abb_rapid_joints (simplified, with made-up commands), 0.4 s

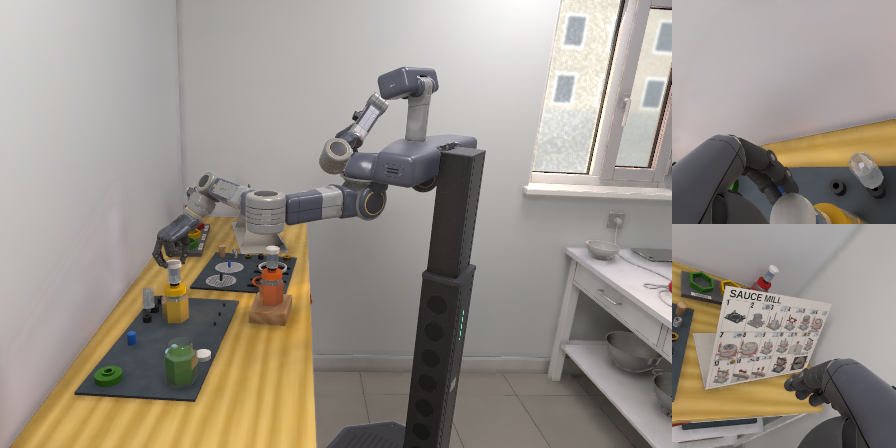R joints -36 103 47 110 -80 -115 -67, 415 -264 402, 0 0 -100, 100 0 0, 96, tips 15 -12 123, 21 106 124, 4 106 125, -13 107 122, -28 104 102. L joints 66 90 -91 85 54 -85 86, 526 472 187, 1 0 -100, -43 -90 0, 33, tips 15 -21 125, 25 -68 126, 6 -70 125, -10 -42 56, -22 -41 51. Torso joints 640. Base. Camera -525 1395 739, 48 -83 -30, -86 -51 6
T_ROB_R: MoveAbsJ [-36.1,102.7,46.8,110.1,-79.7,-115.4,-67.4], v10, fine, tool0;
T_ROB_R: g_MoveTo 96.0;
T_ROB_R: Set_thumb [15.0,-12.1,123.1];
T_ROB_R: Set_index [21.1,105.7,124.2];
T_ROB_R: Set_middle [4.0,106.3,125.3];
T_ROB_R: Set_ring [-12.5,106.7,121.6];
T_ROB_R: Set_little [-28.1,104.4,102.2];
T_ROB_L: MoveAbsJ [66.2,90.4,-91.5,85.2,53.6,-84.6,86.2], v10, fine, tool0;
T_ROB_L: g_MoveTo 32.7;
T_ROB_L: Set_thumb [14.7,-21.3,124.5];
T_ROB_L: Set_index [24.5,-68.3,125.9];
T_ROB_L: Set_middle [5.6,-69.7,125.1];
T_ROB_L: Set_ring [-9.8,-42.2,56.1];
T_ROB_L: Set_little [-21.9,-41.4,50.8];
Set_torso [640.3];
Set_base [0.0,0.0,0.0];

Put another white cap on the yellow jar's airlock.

T_ROB_R: MoveAbsJ [-36.1,102.7,46.8,110.0,-79.7,-115.4,-67.3], v10, fine, tool0;
T_ROB_L: MoveAbsJ [66.1,90.4,-91.4,85.2,53.7,-84.7,86.1], v10, fine, tool0;
T_ROB_L: g_MoveTo 34.7;
T_ROB_L: Set_thumb [14.8,-19.3,124.5];
T_ROB_L: Set_index [24.4,-70.0,125.9];
T_ROB_L: Set_middle [5.6,-71.1,124.9];
T_ROB_L: Set_ring [-9.8,-41.6,56.1];
T_ROB_L: Set_little [-21.6,-41.4,50.7];
Set_base [0.0,-0.1,0.0];
